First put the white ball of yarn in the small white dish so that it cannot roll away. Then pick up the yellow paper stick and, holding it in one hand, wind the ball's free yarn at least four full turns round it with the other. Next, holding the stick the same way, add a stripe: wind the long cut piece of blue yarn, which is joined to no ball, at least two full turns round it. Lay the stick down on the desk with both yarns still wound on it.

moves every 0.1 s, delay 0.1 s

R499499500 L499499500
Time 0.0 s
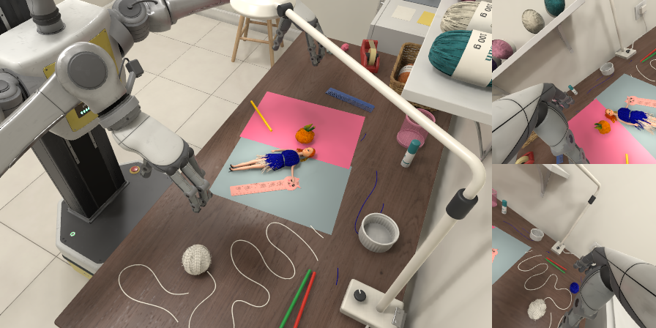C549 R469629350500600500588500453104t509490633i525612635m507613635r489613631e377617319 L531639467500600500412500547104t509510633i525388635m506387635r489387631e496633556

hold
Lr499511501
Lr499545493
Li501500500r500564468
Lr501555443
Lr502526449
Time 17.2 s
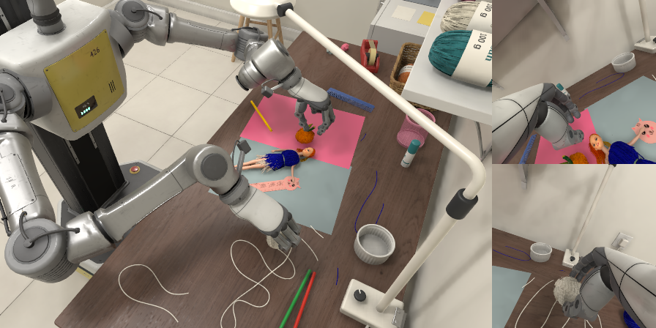C549 R521676355527596513575488436047t513518634i525581635m507582635r489576631e408656331 L545679440512599495404513525022t515469634i526430635m507431635r489457571e501669530

R548499504504507490500t499512499e533508529 L475510546501486505500e494495534
R548499504504508490500t499512498e533505531 L475510546501486505500e495477542
R548499504504508490500t499511498 L475510546502486505500e494466545
R548499504504507491500t498511498 L475509544502487505500e492464541
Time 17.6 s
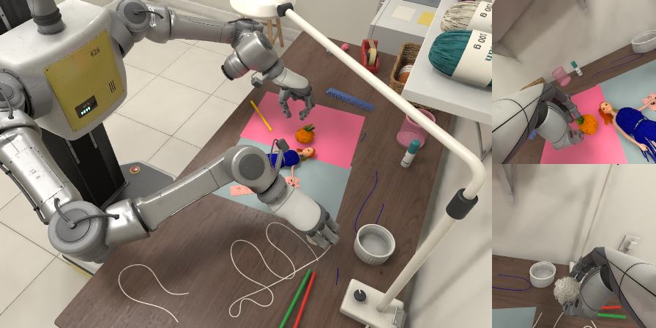C549 R543676357539591516566484427046t513519634i525581635m507582635r489576631e422657343 L534683460507600497400507504022t515469634i526430635m507431635r489457571e497667545

R548503503503507491500t498511498 L477508541501488504500e490464536
R545506503503506492500t498511498 L481507534501489504500e490474530
R541510503502505494500t498512498i499491499m500496500r499498500 L486506526501492504500e492485518
R533511502501504496500t498512498 L491504516501495503500
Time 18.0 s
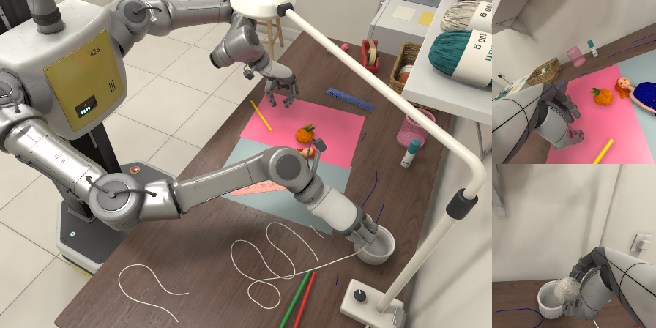C549 R564676359550585517558482420045t514520634i525580635m507581635r489576631e436656360 L525687477503600499401503487022t515469634i526430635m507431635r489457571e493653562

R524509501500502497500t498512498 L495501507
R514505500500501497500t498512498
Rt498512498
Rt498512498
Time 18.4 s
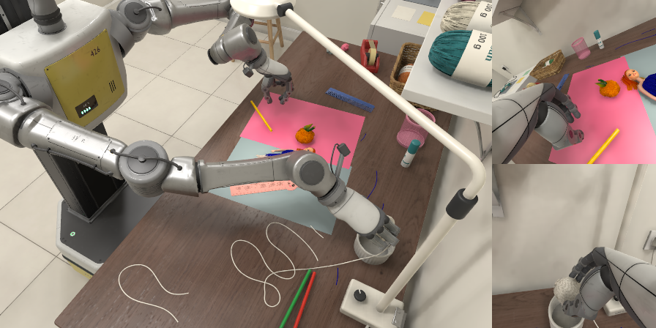C549 R576680360554583517555482418044t514520634i525579636m507580636r488574631e445652378 L522689481500600500402500482022t515469634i526430635m507431635r489457571e491651565

Rt498512498
Rt497512498i500493498
Rt497512498
Rt497513498i500492498m499496499r500499500
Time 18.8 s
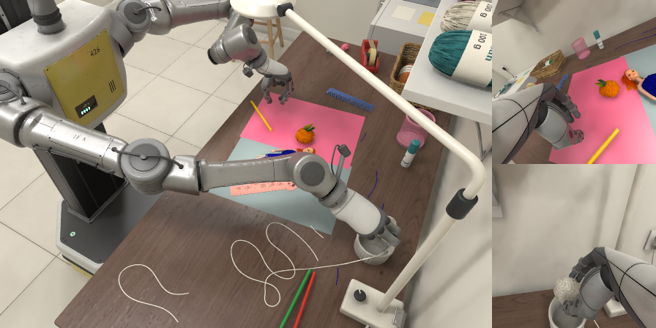C549 R576680360554582517554481418043t514520634i525579636m507580636r488574631e446653379 L522688481500600500402500483022t515469634i526430635m507431635r489457571e491651565

R495499500t497512498 L499499498
Rt497512498
R496499499t497512498
Rt497512498i499492499
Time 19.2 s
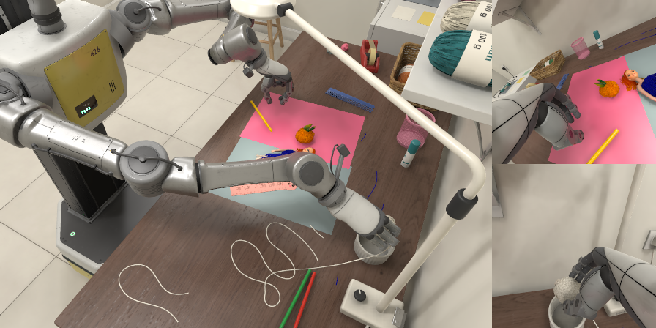C549 R576680360555582517554481418042t514521634i525579635m506579635r488573631e445653377 L522688480500600500402500483022t515469634i526430635m507431635r489457571e491651564

Rt497512498
Rt497512498
Rt496512498
R497503500t496512498
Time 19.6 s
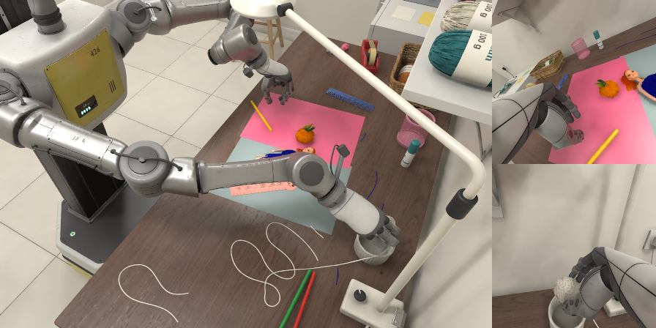C549 R576681360554582517554481418041t514521634i525578635m506579635r488573631e445653377 L522689480500600500402500483022t515469634i526430635m507431635r489457571e491651564

R497510500t496512498
R497515501t496512498
R497515501t496511498
R497513500t495511498
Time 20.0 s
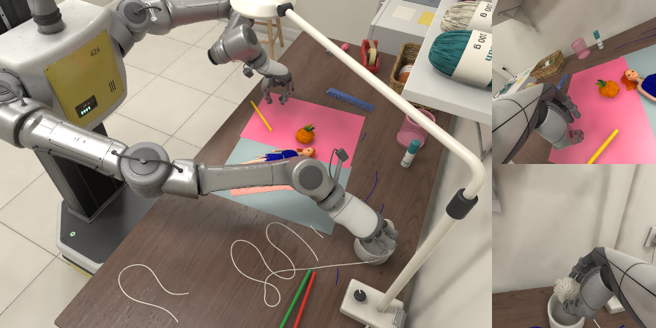C549 R576685360554582517554481418041t514522634i525578635m506579635r488573631e445655378 L522689480500600500402500483022t515469634i526430635m507431635r489457571e491651564

R497510500t495511498
R497507500t495511498
R497505500t495512498i500492499m500497500r500499500
R497503500t495512498
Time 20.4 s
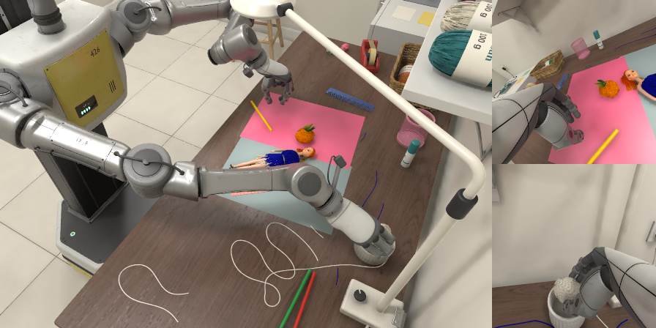C549 R576690360554582517554481418040t514522634i525578635m506579635r488573631e445658380 L522689480500600500402500483022t515469634i526430635m507431635r489457571e491651564

R497501501t495512497
Rt495512497
Rt495512497m500497499
Rt495512497
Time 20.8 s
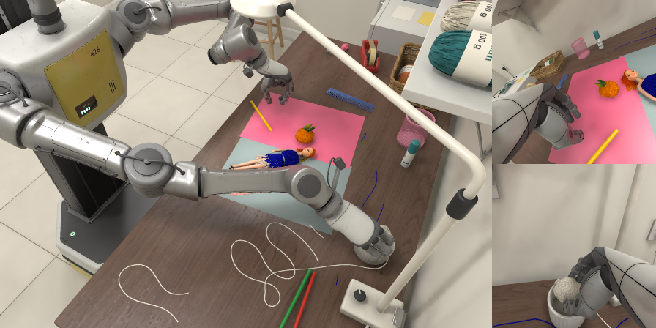C549 R576691360554582517554481418040t514522634i526578636m507579636r488572631e445658381 L522689480500600500402500483022t515469634i526430635m507431635r489457571e491651564

Rt495512498
Rt495512498
Rt495512498
Rt495512497
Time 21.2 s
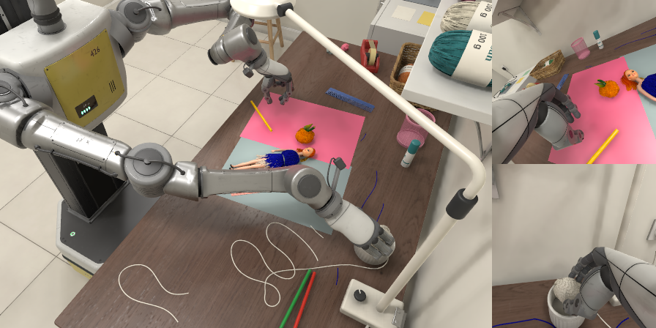C549 R576691360554582517554481418039t514522634i526577636m507578636r488572631e445658381 L522689480500600500402500483022t515469634i526430635m507431635r489457571e491651564

R496498500t495512497
Rt495512497i499492498
Rt495511498
Rt495511498
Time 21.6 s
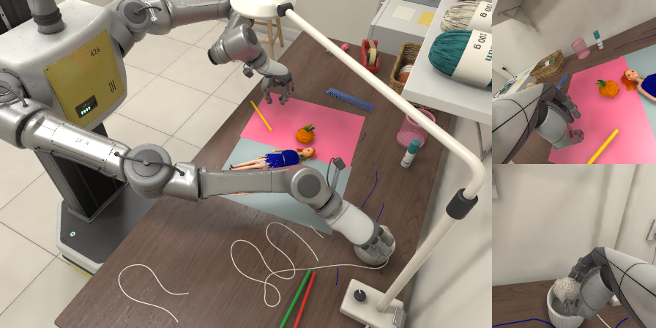C549 R576691360554582517554481418039t514523634i526577636m507578636r488572631e445658380 L522688480500600500402500483022t515469634i526430635m507431635r489457571e491651564

Rt495511498
Rt495512498
Rt495512498
Rt495512498 Li500499500
Rt495512498 Lt499506501i499492502m499505496
Rt495512498 Lt496520502i497477503m499518481
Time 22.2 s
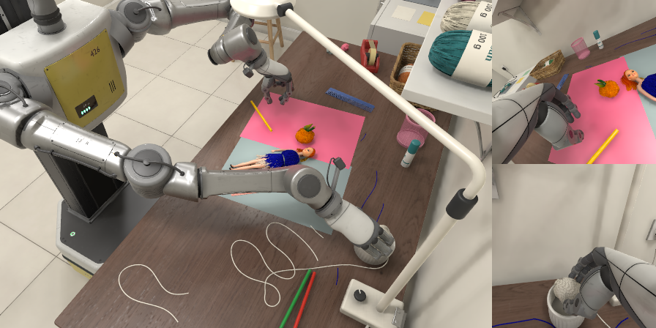C549 R576691360554582517554481418039t514522634i526577635m507578636r488572631e445658380 L522689480500600500402500483022t515469634i526430635m507431635r489457571e491651564

Rt495512498 Lt495532501i494469501m499521463
Rt495512497 Lt495532498i495467497m500515458
Rt495512497 Lt496524496i495479496m501505466
Rt495512497 Lt498512497i495490497m501502485
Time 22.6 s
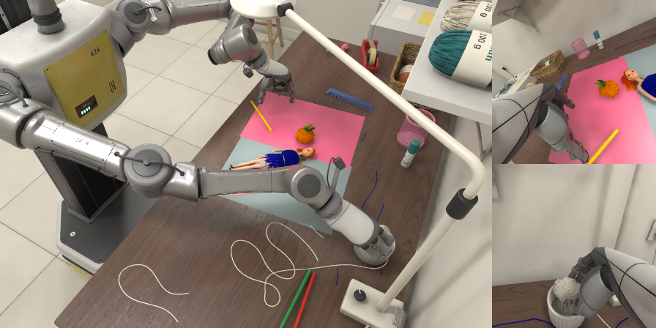C549 R576691360554582517554481418039t514523634i526577635m507578636r488572631e445658380 L522689480500600500402500483062t510502635i520393636m506453593r489457571e491651564

Rt495511498 Lm501501493
Rt495511498 Lm500500497
Rt495511498 Li500499500m500499497
Rt495512498
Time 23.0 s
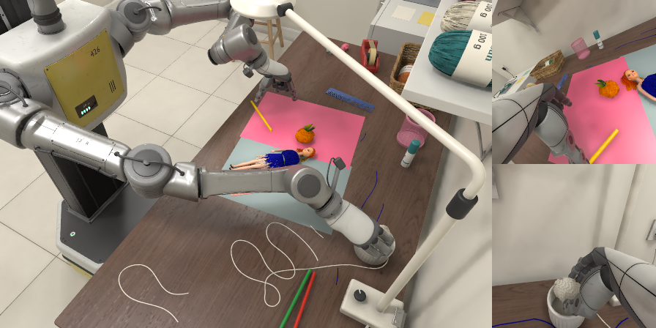C549 R576691360554582517554481418039t514522634i526577635m507578635r488572631e445658380 L522689480500600500402500483073t509510633i516388634m507453581r489457571e491651564

Rt495512498
Rt497507498i499495499m500498499 Lt501495501i500502501
Rt499502500i500499500m500499500 Lt501492501i500505501
Rt500499500i500501500m500501500 Lt502490501i500508501
Rr500501500 Lt502490500i500510500
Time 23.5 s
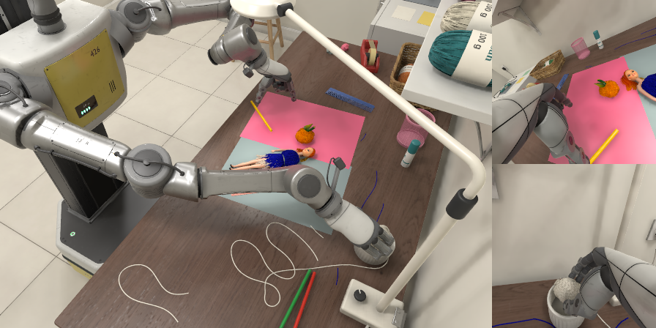C549 R576691360554582517554481418040t514521634i526577635m507578635r488572631e445658380 L522689480500600500402500483065t510504634i516392635m507453580r489457571e491651564

Rt500500499i500501500m500502500r500502500 Lt502490500i500510500
Rt500499500i500501500 Lt502491497i500510498
Rt500497500i500504500m500504500r500504500 Lt502491493i500510494
Rt499493500i500509500m500507500r500510500 Lt503490490i500510491
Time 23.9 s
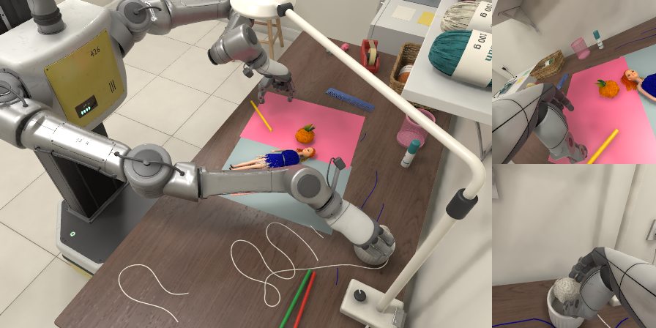C549 R576691360554582517554481418044t513519634i526579636m507580636r488574631e445658380 L522689480500600500402500483045t512491633i517406635m507453580r489457571e491651564

Rt499491500i499510500m500509500r500516500 Lt503490491i500510490
Ri499509500m500509500r500514500 Lt502490494i500510493
Rr500509500 Lt502491497i501510497
Rt499496500 Lt501494499i501510499
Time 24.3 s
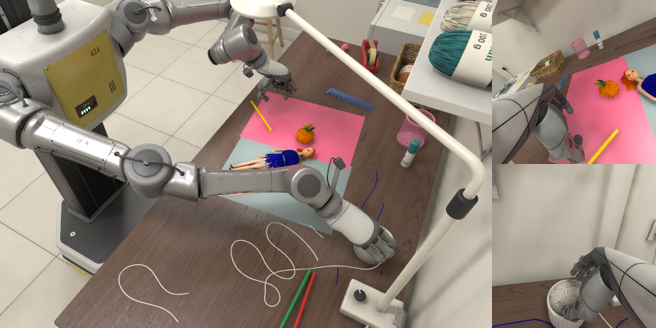C549 R576691360554582517554481418061t512513634i525590636m507590636r488590631e445658380 L522688480500600500402500483026t515479623i517420624m507453580r489457571e491651564

Rt499496500 Li501505500
Rt499495500 Lt500498500i500505500
Lt500497500i500504500
hold
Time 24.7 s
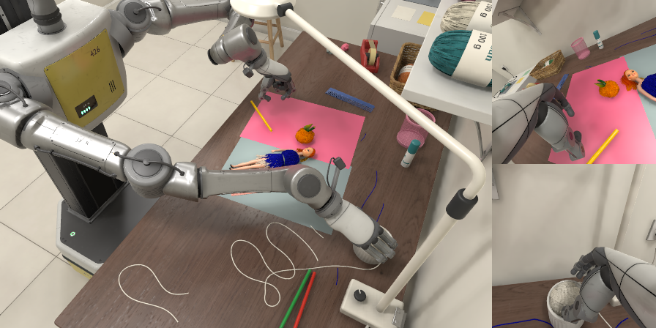C549 R576691360554582517554481418064t512512634i525592636m507592636r488592632e445658380 L522688480500600500402500483018t516474622i518427623m507453580r489457571e491651564

Rt499495500 Lt500496500
Lt500499500
Lt500497499i501504499m500500499r500499499
Lt500499500i500501500m500500501r500499500
Rt499495499 Li500501500m500500501
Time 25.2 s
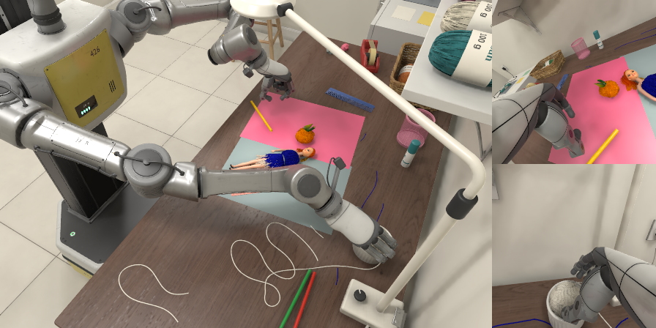C549 R576691360554582517554481418065t512511634i525592636m507592636r488592632e445658380 L522688480500600500402500483012t516470622i518431623m507453580r489457571e491651564

Lt500501501i500499501m500500501r500500501
R497498500 Lt500500501
Lt500499500i500499500
R497496501 Lt500498500
R497495501t500498500
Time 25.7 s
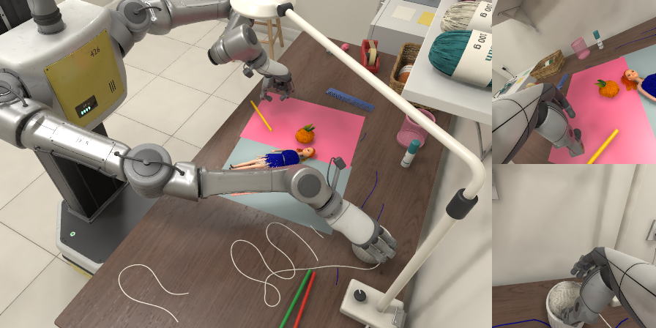C549 R576690359554582517554481418068t512508633i525592636m507592636r488592632e445658380 L522689480500600500402500483012t516470623i518430624m507453580r489456571e491651564

R497493500t500500501
R496492499t500503501
R496489500
R497487500t500503500
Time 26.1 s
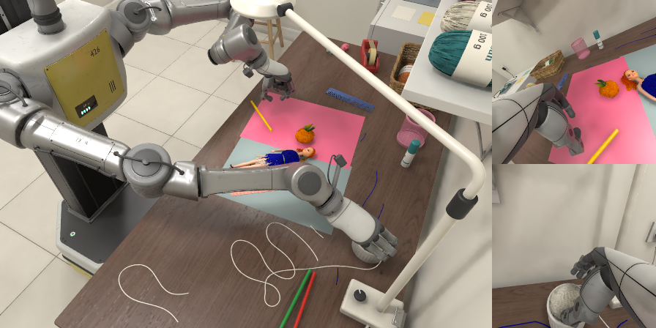C549 R576688360554582517554481418069t511507634i525592636m507592636r488592632e445657379 L522689480500600500402500483011t516469622i518430624m507453581r489456571e491651564

R494483500499500500500
R482477501497498501500
R470476502495494501500e477504452
R464486500493491501500e471507450
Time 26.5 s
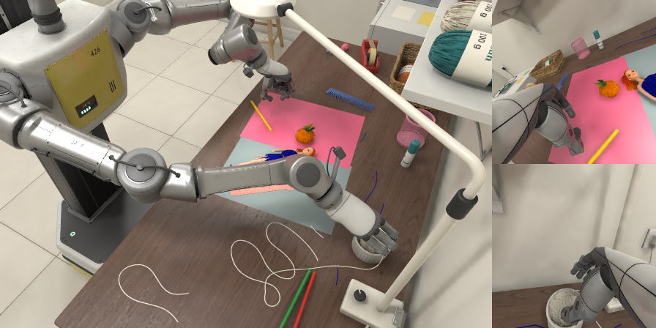C549 R573681360554583515555479419066t512510634i525592636m507592636r488592632e442657372 L523689481500600500402500483011t516469622i518430624m507453581r489456571e491651564

R462499500490489502500
R463505500489487503500
R463505500490487503500
R463504500490487503500
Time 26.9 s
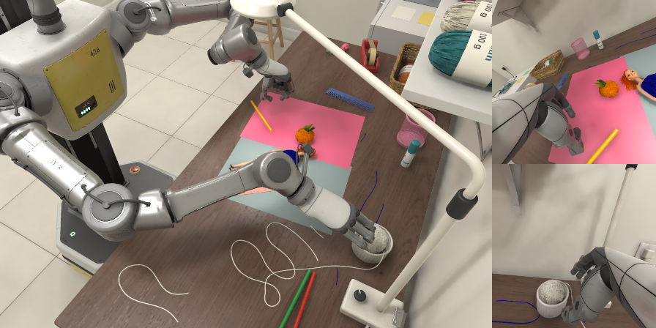C549 R558679360550586511566470431066t512510634i525592636m507592636r488592632e429661352 L522689480500600500402500483011t516469622i518430624m507453581r489456571e491651564

R463504500489487503500
R463505500489487503500e469498472
R464505500490488503500e471496475
R466505500491489502500e473496478
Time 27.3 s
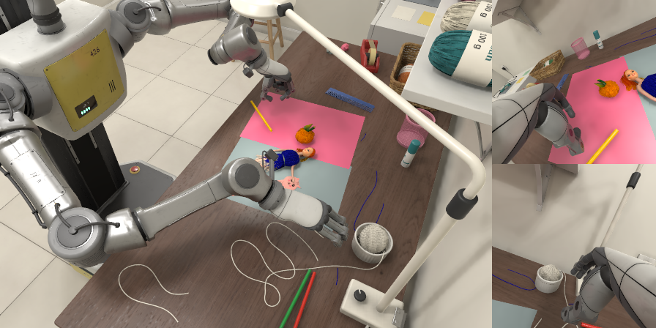C549 R542681359546589505578462450066t512510634i525592636m507592636r488592632e416662339 L522688480500600500402500483011t516469622i518430624m507453581r489456571e491651564

R471504500492490502500e476496482
R477503500493492502500
R484501500496495502500
R492501500498497501500
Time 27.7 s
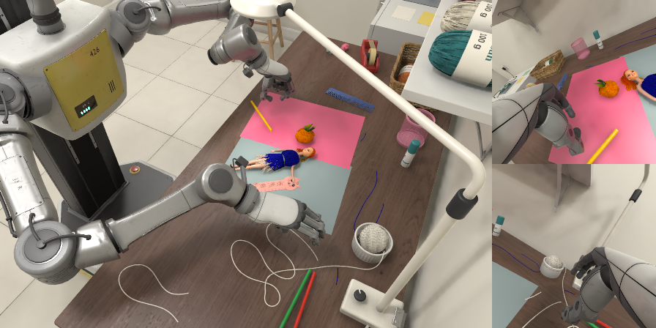C549 R531683359544590500584459465066t512510634i525592636m507592636r488592632e406661331 L522688480500600500402500483011t516469622i518430624m507453581r489456571e491651564

hold
hold
hold
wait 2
R500499500
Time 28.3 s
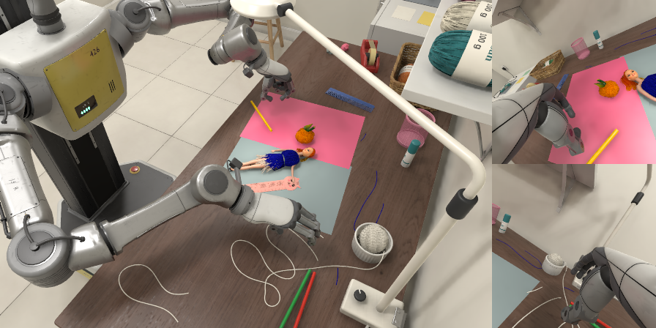C549 R528683359543590499586459469066t512510634i525592636m507592636r488592632e404660330 L522688480500600500402500483011t516469622i518430624m507453581r489456571e491651564

hold
R500499500
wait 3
R499498500
R499495500e502496501 Le500500498
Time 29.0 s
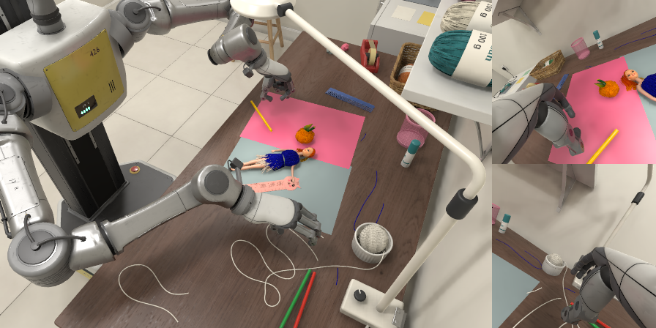C549 R529683359543590499586459469066t512510634i525592636m507592636r488592632e405660330 L522688480500600500402500483011t516469622i518430624m507453581r489456571e491651564

R499491500e502492501 L499500500e500498498
R499487500e501489501 Le499496499
R498484500e501486501 Le499495499
R499481500e501483501 Le499494499
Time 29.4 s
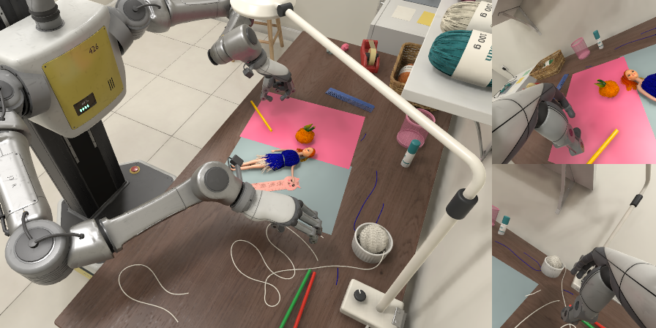C549 R529680359543590499586459469066t512510634i525592636m507592636r488592632e405657330 L522689480500600500402500483011t516469622i518430624m507453581r489456571e491650565

R499481499e502482501 Le499494499
R499480500e502482501 Le498494499
R499479500e502482501 L499499500e498493499
R499480500e502482501 Le498492499
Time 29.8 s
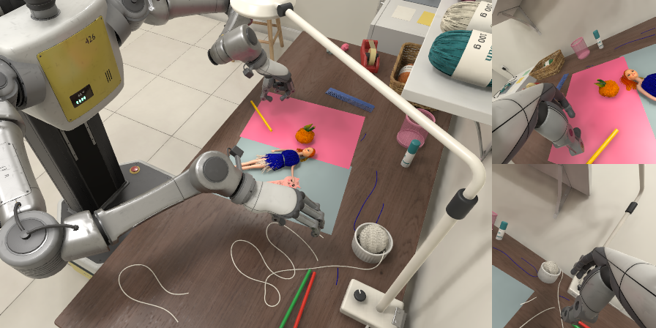C549 R529672359543590499586459469066t512510634i525592636m507592636r488592632e405649330 L522689480500600500402500483011t516469622i518430624m507453581r489456571e490647565

R498482500e501483501 Le498492499
R498485500e501485502 L499498499e498493498
R499488500e501489502 Le499495498
R499493500
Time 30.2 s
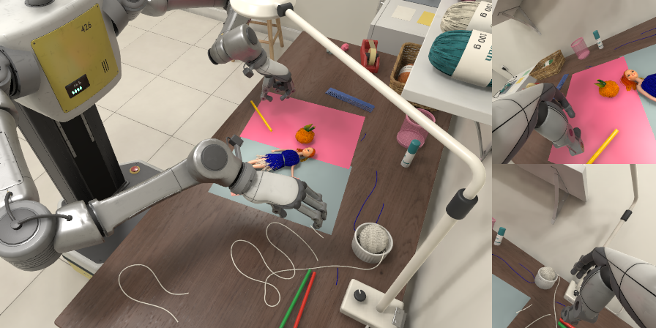C549 R529665359543590499586459469066t512510634i525592636m507592636r488592632e405641330 L522688480500600500402500483011t516469622i518430624m507453581r489456571e489643565

R499497500
hold
hold
hold
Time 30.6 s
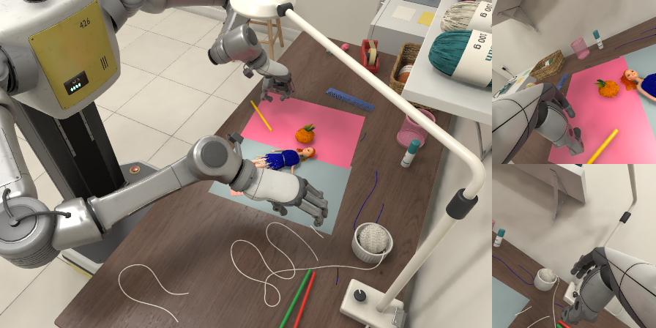C549 R529663359543590499586459469066t512510634i525592636m507592636r488592632e405640330 L522689480500600500402500483011t516469622i518430624m507453581r489456571e489642565

hold
R489502504499500498500t500501500i500499500m500498500r500499500 L495501501500497500500
R477507510497500496500t501504500i500495500m500495500r500495500 L489504503500494500500
R466511515495501495500t501508500i500492500m500492500r501492500 L484507504500491499500
R461513518495501494500t502510500i500490500m500490500r500490500e476524496 L482508505500489500500
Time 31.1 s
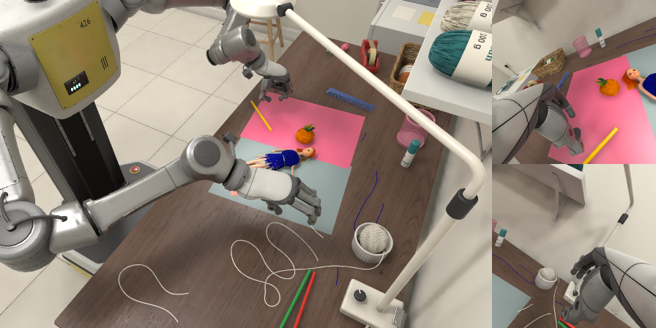C549 R525664361545589497585456470063t512511634i525590636m507590636r488591632e401643329 L521690481500600500402500478011t516469622i518430624m507453581r489456571e489644565

R459516520495500493500t502511500i500489500m500489500r500489500e474525497 L482509505500490500500
R458516520494500493500t502510500i500489500m500489500r500489500e473526498 L484508504501491500500e503505493
R458516520494500493500t502509500i500494500m500494500r500494500e474528500 L487506503501493500500e504498493
R459516520494500493500t501504500i500494500m500494500r500495500e474527502 L491503502500494500500e504496495
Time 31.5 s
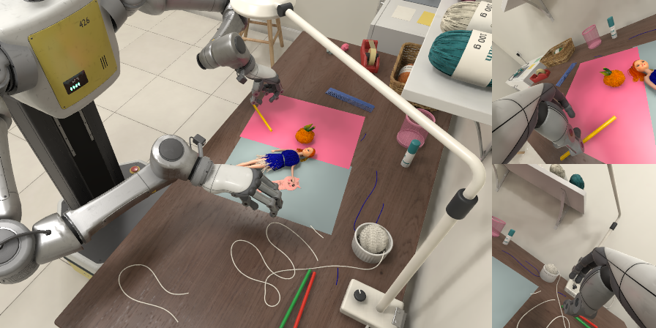C549 R508670368554583490579445473038t514523634i525577636m507577636r488577632e390654327 L513694483500600500407500464011t516469622i518430624m507453581r489456571e488648563

R462515519495500494500t500503500i500496500m500496500r500496500e477525504
R466513517496500495500t500503500e479522504
R474510513496500496500t500504499i500497499m500498499e484517504
R481508509497500497500t500501500i500499500e488512503
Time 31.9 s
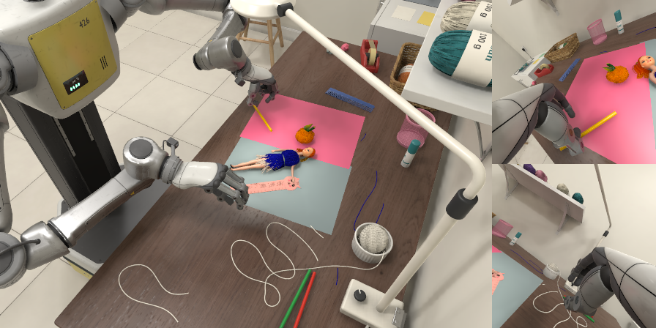C549 R494675375561577484574437477027t515528634i525571636m507572636r489572632e380664328 L511695483501600499409500459011t516469622i518430624m507453581r489456571e489647562

R489504505t500501500
Ri500501500
hold
hold
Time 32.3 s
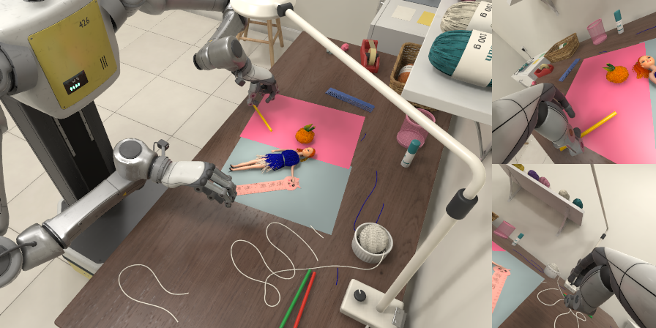C549 R487678378564575482572433479023t515531634i525570635m507570635r489571632e376668329 L511695483500600500409500459011t516469622i518430624m507453581r489456571e489647562

L498505500
L497512501
L497517501
L498519501
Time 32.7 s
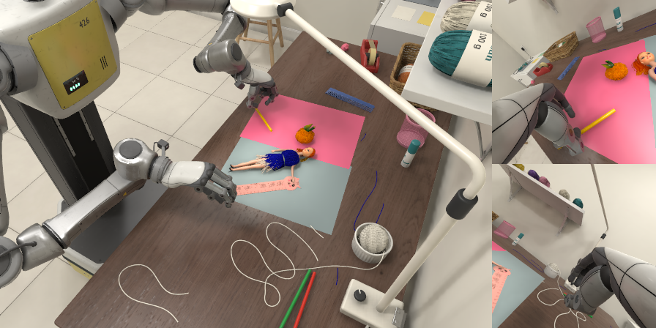C549 R487678378564575482572434479024t515531634i525571635m507570635r489571632e376668329 L511698483500600500409500459011t516469622i518430624m507453581r489456571e489649562

L498517500
L498511500
L499504500
hold
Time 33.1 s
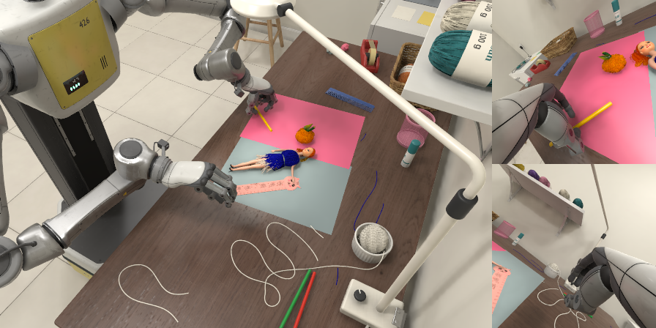C549 R487678378564575482572434479024t515531634i525571635m507570635r489571632e376668329 L511705483500600500409500459011t516469622i518430624m507453581r489456571e487652562

hold
L499500500
L499501500
L499502500
L499503500
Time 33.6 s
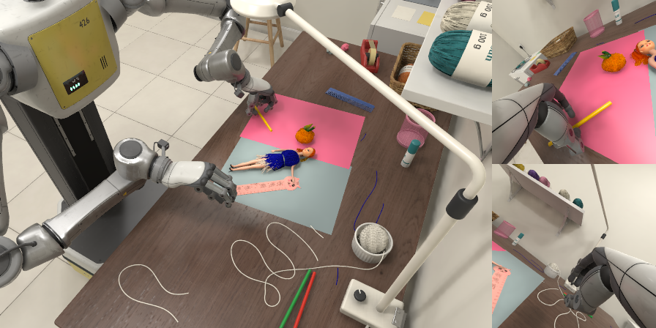C549 R487678378564575482572434479024t515531634i525571635m507570635r489571632e376668329 L511705483500600500409500459011t516469622i518430624m507453581r489456571e487653562

L499504500
L499503500
L499503500
L499503501
